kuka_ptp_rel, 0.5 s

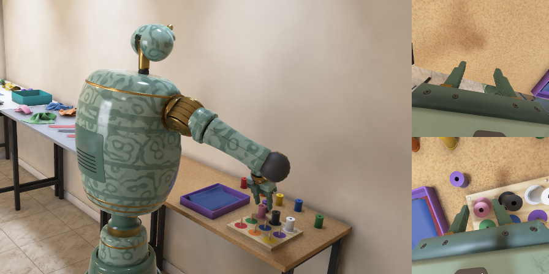R joints 51 64 -73 117 67 -78 81, 438 -305 53, 34 0 -94, -1 -100 0, 50. L joints 50 67 -49 119 114 -117 -90, 395 332 156, 1 -1 -100, 10 -100 1, 60. Torso joints 350. Base. Camera -836 -1204 754, 69 67 -28, 71 -70 8

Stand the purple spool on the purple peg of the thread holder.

R: PTP_REL {A1 4.85, A2 -9.53, A3 1.04, A4 -7.86, A5 4.54, A6 -6.16, A7 -0.07}
R: GRIP(55.6)
L: PTP_REL {A1 0.03, A2 0.03, A3 -0.02, A4 0.11, A5 0.03, A6 -0.03, A7 0.11}
